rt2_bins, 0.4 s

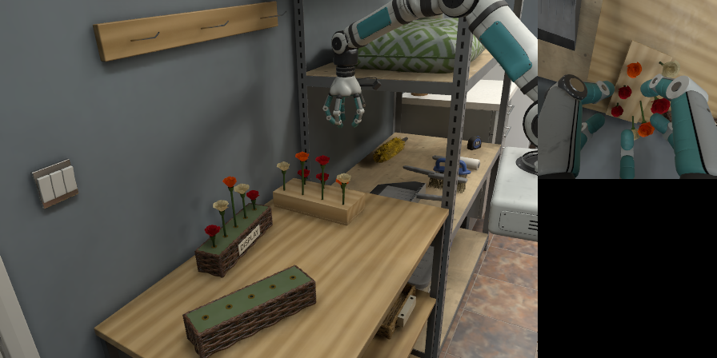R 641 -261 320, 1 0 -100, 65 76 1, 61, tips 0 -38 147, 37 -12 147, 23 31 146, -23 31 146, -37 -12 147. Base. Camera 144 1067 744, 48 -78 -40, -87 -49 -8

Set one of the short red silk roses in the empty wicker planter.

0 152 96 78 137 117 119 155 128 128 128 128 128 128 128 128 128 128 128 128 128 128 128 128 128 128
